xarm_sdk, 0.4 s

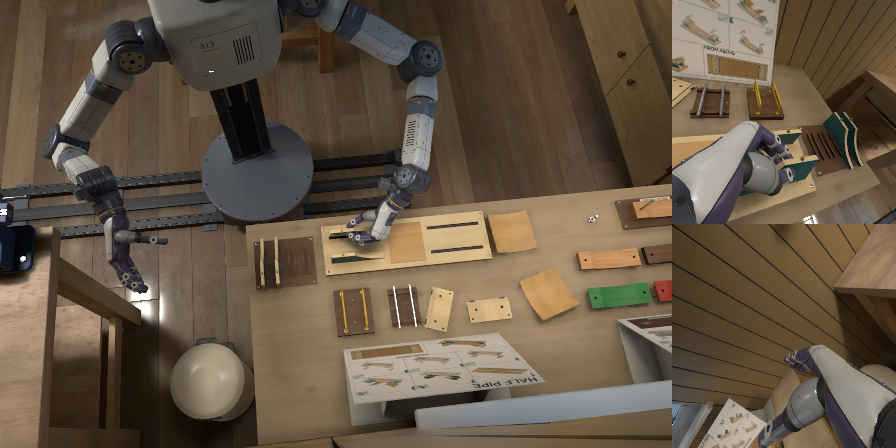R 590 -317 334, 71 70 -9, 64 -69 -34, 96, tips 15 -12 123, 21 106 124, 4 106 125, -13 107 122, -28 104 102. L 581 165 81, -34 -72 -61, -94 26 21, 4, tips 15 -37 124, 22 -56 125, 4 -55 125, -13 -55 122, -27 -54 109. Base. Camera 1052 -67 1528, -33 13 -94, 34 94 1
right.set_servo_cartesian([590.2, -317.4, 333.6, -104.9, -69.6, -31.7])
right.set_gripper_position(850)
right.move_thumb(14.9, -12.0, 123.1)
right.move_index(21.1, 105.7, 124.2)
right.move_middle(3.9, 106.3, 125.3)
right.move_ring(-12.5, 106.7, 121.6)
right.move_little(-28.1, 104.4, 102.2)
left.set_servo_cartesian([581.1, 165.3, 81.4, 161.0, -50.0, -90.8])
left.set_gripper_position(32)
left.move_thumb(15.4, -37.1, 124.0)
left.move_index(21.5, -55.9, 125.3)
left.move_middle(4.1, -55.5, 124.9)
left.move_ring(-13.1, -54.9, 122.0)
left.move_little(-27.4, -53.9, 108.6)
base.move(0.0, 0.0, 0.0)

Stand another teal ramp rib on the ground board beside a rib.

left.set_servo_cartesian([586.2, 161.7, 71.3, 159.7, -49.2, -89.8])
left.set_gripper_position(0)
left.move_thumb(14.5, -56.0, 116.3)
left.move_index(20.7, -45.1, 121.3)
left.move_middle(3.9, -50.3, 123.2)
left.move_ring(-12.6, -52.7, 120.9)
left.move_little(-27.3, -53.6, 108.5)
base.move(0.0, -0.1, 0.0)
